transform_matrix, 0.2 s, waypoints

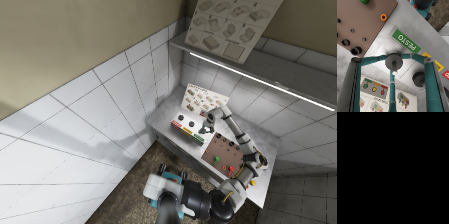R 525 -161 145, 1 0 -100, 20 98 0, 48, tips 0 -28 199, 29 17 199, -27 14 199. Base. Camera 50 13 1095, 51 17 -85, 31 -95 -1
matrix: -0.979 0.201 0.006 0.525 0.201 0.980 0.003 -0.161 -0.006 0.004 -1.000 0.145; gripper: 0.048; thumb: 0.000 -0.028 0.199; index: 0.029 0.017 0.199; middle: -0.027 0.014 0.199
base: 0.000 0.000 0.000

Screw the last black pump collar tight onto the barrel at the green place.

matrix: -0.984 0.176 -0.003 0.523 0.176 0.984 0.002 -0.160 0.003 0.001 -1.000 0.145; gripper: 0.035; thumb: 0.000 -0.029 0.199; index: 0.030 0.017 0.199; middle: -0.028 0.014 0.199
